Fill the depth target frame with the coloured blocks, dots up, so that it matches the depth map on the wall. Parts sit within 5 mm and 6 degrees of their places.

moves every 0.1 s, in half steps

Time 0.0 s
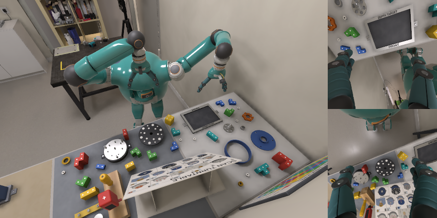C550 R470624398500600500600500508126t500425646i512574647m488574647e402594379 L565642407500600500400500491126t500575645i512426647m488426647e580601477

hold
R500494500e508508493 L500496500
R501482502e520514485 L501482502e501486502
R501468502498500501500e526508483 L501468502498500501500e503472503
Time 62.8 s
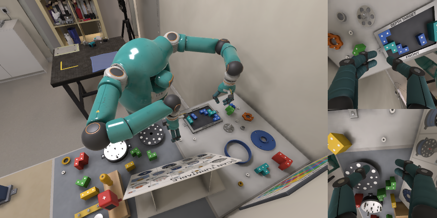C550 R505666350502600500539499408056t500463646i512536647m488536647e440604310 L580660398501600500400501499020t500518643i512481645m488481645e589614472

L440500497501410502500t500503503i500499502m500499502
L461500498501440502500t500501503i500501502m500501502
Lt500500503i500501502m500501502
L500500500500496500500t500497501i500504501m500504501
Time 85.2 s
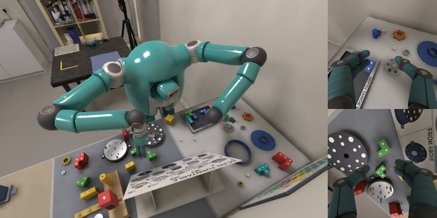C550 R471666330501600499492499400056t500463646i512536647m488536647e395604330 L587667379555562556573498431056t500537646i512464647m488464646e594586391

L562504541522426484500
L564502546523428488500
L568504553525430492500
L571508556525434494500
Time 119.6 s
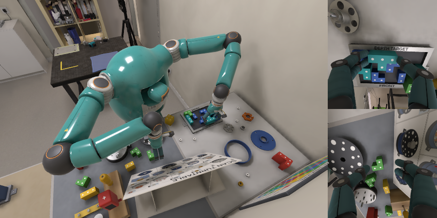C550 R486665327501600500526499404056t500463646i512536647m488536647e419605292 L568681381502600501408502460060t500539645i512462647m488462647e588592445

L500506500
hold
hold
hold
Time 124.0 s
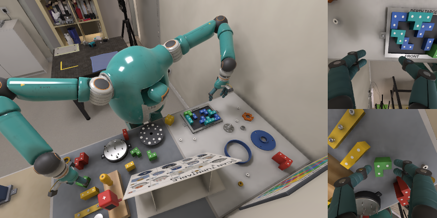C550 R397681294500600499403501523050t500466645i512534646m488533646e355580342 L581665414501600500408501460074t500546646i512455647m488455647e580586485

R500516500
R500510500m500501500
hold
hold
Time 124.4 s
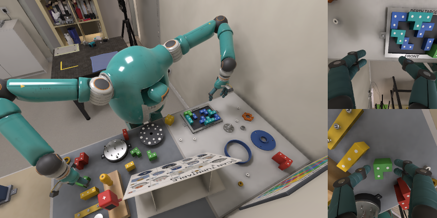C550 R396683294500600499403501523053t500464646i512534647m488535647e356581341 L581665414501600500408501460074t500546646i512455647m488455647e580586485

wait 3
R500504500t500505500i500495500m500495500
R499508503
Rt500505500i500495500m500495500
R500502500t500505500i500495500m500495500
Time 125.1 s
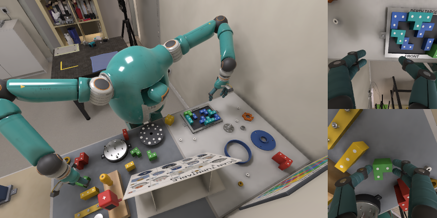C550 R396684294500600499403501523045t500469646i512530647m488531647e356581341 L581665414501600500408501460074t500546646i512455647m488455647e580586485

Rt500505500i500494500m500495500
Rt500505500m500495500
Rt500502499i500498499m500498499
R500496500t500507498i500495499m500496499
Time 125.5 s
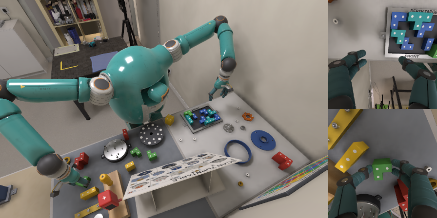C550 R396684294500600499403501523041t500470646i512528647m488528647e356581340 L581665414501600500408501460074t500546646i512455647m488455647e580586485

R500474500t500511497i500492498m500493498
R500446500t500512497m500492498
R501412502t500512497i500491498m500491498e484496546
R501386502502502499500e482498552
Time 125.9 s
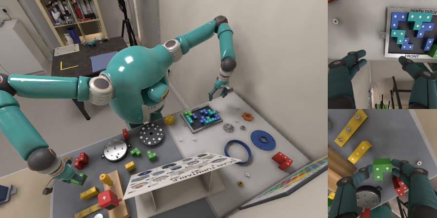C550 R396669294500600499403501524039t500472645i512528647m488528647e354579347 L581665414501600500408501460074t500546646i512455647m488455647e580586485

R500372500502506499500i500490498e486498547
R505374503501508502500e492496534
R528386514500510500500e497496518
R556404530502512499500e503496497
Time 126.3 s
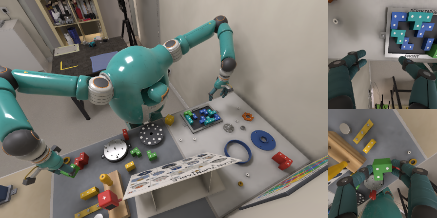C550 R400644297500600498405501530039t500472645i512527647m488528647e351579355 L581665414501600500408501460074t500546646i512455647m488455647e580586485

R584442544502514499500e510496473
R606478553502514499500e516496453
R616496558502514499500e524498433
R615500561502516499500e533504415
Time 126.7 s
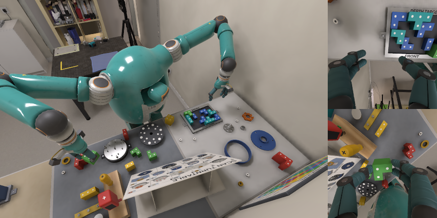C550 R422638309500600499408500539039t500472645i512527647m488528647e355578346 L581665414501600501408501460074t500546646i512455647m488455647e580586485

R615502561502516499500
R615502561500518500500
R617502560502518499500
R617500560501518497500
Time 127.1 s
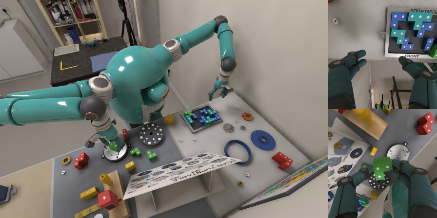C550 R446638322499600499414500551037t500473645i512527647m488526646e369582321 L581665414501600501408501460074t500546646i512455647m488455647e580586485

R615500561501520497500e643542372
R615500561502520499500e663532393
R615500561502520499500
R615500561500520500500t500511497i500489497m500496499
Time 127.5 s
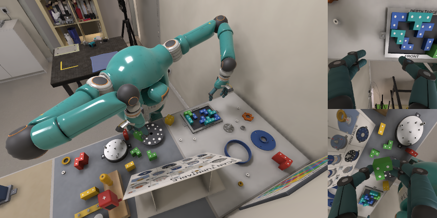C550 R470638335499600500422500563036t500473645i512528647m488524646e403589298 L581665414501600501408501460074t500546646i512455647m488455647e580585485

R613502561500520500500
R613500561501520497500t500509498i500490498m500498500
R613500561501518497500t500510497i500489497m500497499e645492513
R613500561499518498500t500511497e638486528
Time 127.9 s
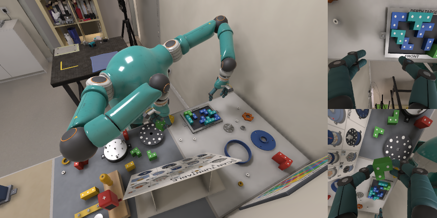C550 R495638349499600500432499573036t500473645i512528647m488524646e438589296 L581666414501600501408501460074t500546646i512455647m488455647e580586485

R613500560499518498500m500496499
R613498560501518497500
R613500560502518499500
R613500561499516498500
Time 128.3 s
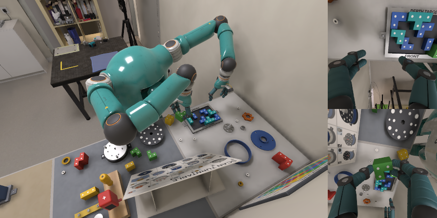C550 R519638362498600500442499581036t500473645i512528647m488524646e464588306 L581665414501600501408501460074t500546646i512455647m488455647e580586485

R613500561499516498500
R613502560501516497500
R612512558501514497500
R604530554501512497500
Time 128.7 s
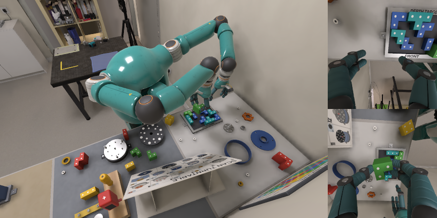C550 R542640375498600500451499587036t500473645i512528647m488524646e485587323 L581665414501600501408501460074t500546646i512455647m488455647e580586485

R574568539501512497500
R542602520501512497500
R516616505501510497500
R504606499499506498500
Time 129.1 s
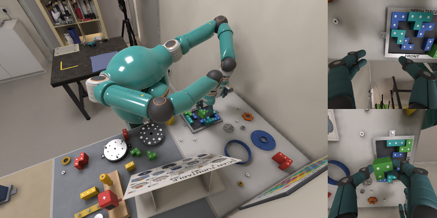C550 R550661379498600500459499591036t500473645i512528647m488524646e493598332 L581665414501600501408501460074t500546646i512455647m488455647e580586485

R499578498
R500550500
R500526500
R499514498t500507498i500491497m500499500
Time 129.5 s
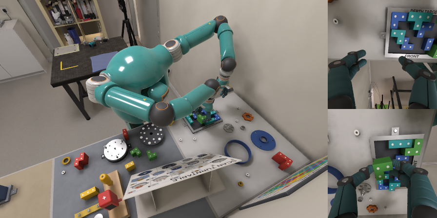C550 R551671379499600500459500591036t500473645i512528647m488524646e493604331 L581665414501600500408501460074t500546646i512455647m488455647e580586485

hold
hold
Ri500491498
hold
hold
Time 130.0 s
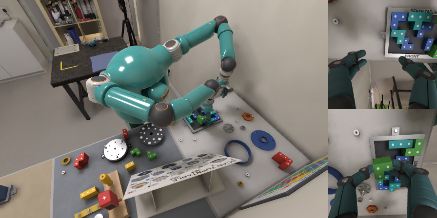C550 R551671379499600500459499591036t500473645i512528646m488524646e493605331 L581665414501600500408501460074t500546646i512455647m488455647e580586485

R503500497504514499500
R504502494506526500500
R503508495506520500500
R500510500
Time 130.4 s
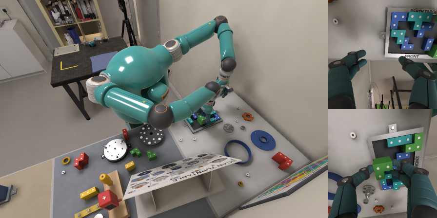C550 R551672379499600504471496596036t500473645i512528646m488524646e493606330 L581665414501600500408501460074t500546646i512455647m488455647e580586485

R500510500
R500510500
R500518500
R501524502
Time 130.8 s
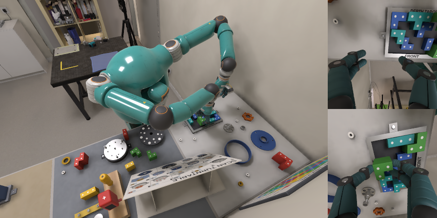C550 R551675379499600504471496596036t500473645i512528646m488524646e493607330 L581665414501600500408501460074t500546646i512455647m488455647e580586485

R501526502
R501524502498502501500
R500520500
R502516499
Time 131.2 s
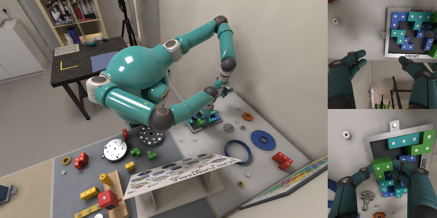C550 R551680379499600503472497596036t500473645i512528646m488524646e493610331 L581665414501600500408501460074t500546646i512455647m488455647e580586485

R502512499
R500510500
hold
hold
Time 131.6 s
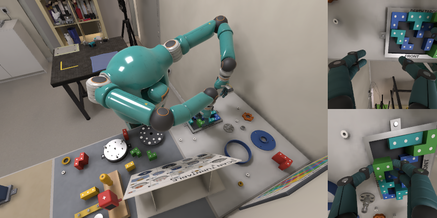C550 R551682379499600503472497596036t500473645i512528646m488524646e493611331 L581665414501600500408501460074t500546646i512455647m488455647e580586485

hold
Rt500504499i500495499m500499500 L508500523
R500502500t500499500i500499500m500499500 L519500551
Rt500498500i500501500m500502500 L529498581
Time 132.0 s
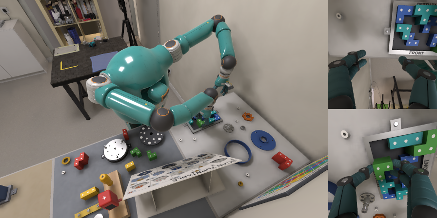C550 R551682379499600503472496596037t500472645i512529647m488524646e493611331 L583665421501600500408501460074t500546646i512455647m488455647e578586490

R498496501t500497500i500503500m500503500 L536498602
R497474499t500496500i500504500m500505500 L538498609
R492446494t500492500i500508500m500510500 L537498604
R468422481i500506500m500509500 L529498581e451512554
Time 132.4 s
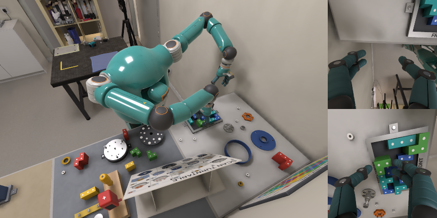C550 R550674378499600503472497596049t500467645i512534647m488531646e493608330 L591665443500600500408500460074t500546646i512455647m488455647e565587509

R442414466500502500500i500504500m500507500 L520498554
R416428450t500497500m500504500 L511498526
R398448439500502500500
R388460436 L500500500
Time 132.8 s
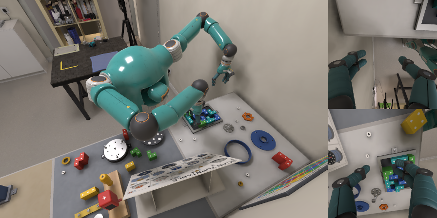C550 R531660367501600503473497596056t500463645i512536647m488536646e479598315 L593665449500600500408500460074t500546646i512455647m488455647e560589514

R388462436
R389460438499502503500
R390460435
R391458433
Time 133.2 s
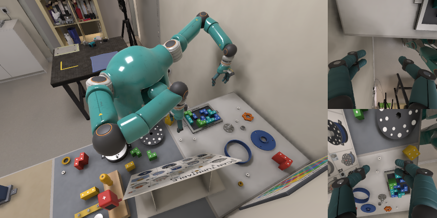C550 R508651353501600502474498596057t500463645i512536647m488536646e456592301 L593665449500600500408500460074t500546646i512455647m488455647e560589514

R393456432501498502500
R393452432
R395450432501496502500
R396450429
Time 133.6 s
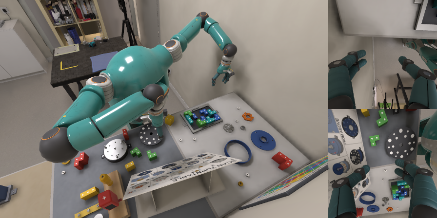C550 R485641338501600502472498596057t500462645i512536647m488536646e426588295 L593665449500600500408500460074t500546646i512455647m488455647e560589514

R398450428499496504500
R398454427
R396462427
R393470426
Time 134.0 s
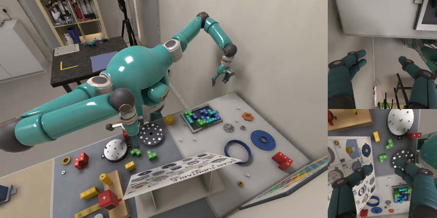C550 R464632322500600502470498596057t500462645i512536647m488536646e395585301 L593665449500600500408500460074t500546646i512455647m488455647e560589514

R391476425500502500500
R391484425500506500500
R393490424499506503500
R396498421499504503500e428494576
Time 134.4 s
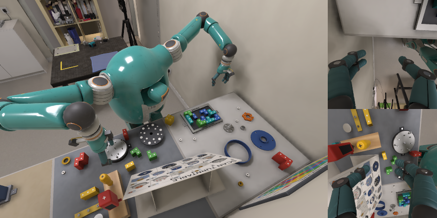C550 R440629306500600502474498596057t500462645i512536647m488536646e370583319 L593665449500600500408500460074t500546646i512455647m488455647e560589514

R400504415e447498562
R417514403498492501500e472502535
R438520394498478501500
R468532391498464501500
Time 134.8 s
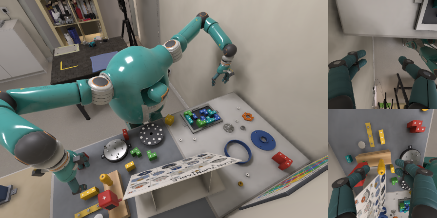C550 R424632285501600503464498593057t500462645i512536647m488536646e363583327 L593665449500600501408500460074t500546646i512455647m488455647e560589513

R495534390498452501500
R520538394496446501500
R537538401496442501500
R548540408498440501500
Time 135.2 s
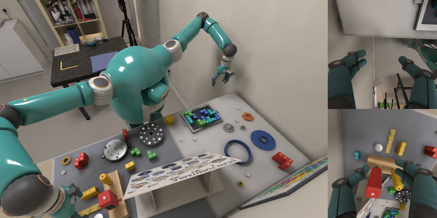C550 R429640263500600502431499572057t500462645i512536647m488536646e372586315 L593665449500600501408501460074t500546646i512455647m488455647e560589514

R555540412498440501500
R558542415497438499500
R559544417497436499500e579528446
R559548424497434499500e583528451
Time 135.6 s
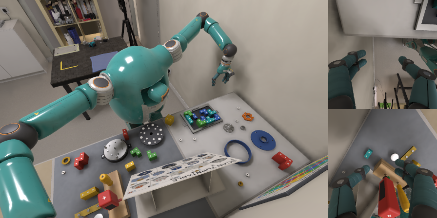C550 R440648245500600501406500534057t500462645i512536647m488536646e388592302 L593665449500600501408501460074t500546646i512455647m488455647e560589513

R561550436497432499500
R558564470497430499500
R554572503497430499500
R545576521497436499500
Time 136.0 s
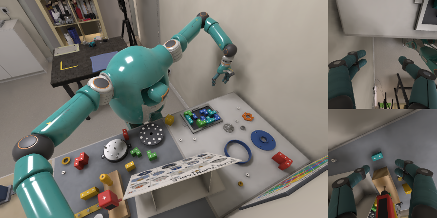C550 R451662241500600500401500485057t500462645i512536647m488536646e400598296 L593665449500600501408501460074t500546646i512455647m488455647e560589513

R535578524497448499500
R523564518497468499500
R509544509500486500500
R503526501
